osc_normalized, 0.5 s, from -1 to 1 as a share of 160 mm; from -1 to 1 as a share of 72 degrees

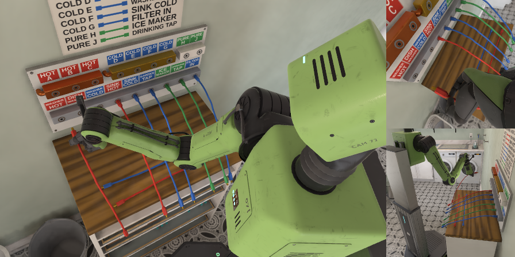R 532 -300 1104, 76 4 -65, -55 -49 -67, 0, tips 17 37 107, 19 54 109, 7 45 62, -10 43 56. Base. Camera 282 200 1904, -11 -59 -80, -99 1 13

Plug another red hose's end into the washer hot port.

[0.124, -0.098, -0.160, -0.003, 0.090, 0.007, 1.00, 0.000, 0.000, 0.000, 0.000, 0.000, 0.000, 0.000, 0.000, 0.000, 0.000, 0.000, 0.000, -0.001, 0.000, 0.001]
